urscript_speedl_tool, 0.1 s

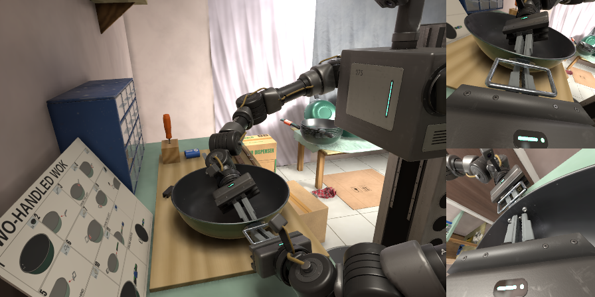R 48 400 537, 34 32 -88, -88 43 -19, 7. L 60 410 505, -34 24 91, 94 0 35, 7. Base. Camera 475, -2 36 93, 100 5 0

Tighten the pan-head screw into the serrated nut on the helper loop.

speedl(in_tool([0.000, 0.000, 0.000, 0.00, 0.00, 2.00]), a=5) # right
rq_move(254) # right
speedl(in_tool([0.000, 0.000, 0.000, 0.00, 0.00, 0.00]), a=5) # left
rq_move(255) # left
set_base([0.000, 0.000, 0.00])
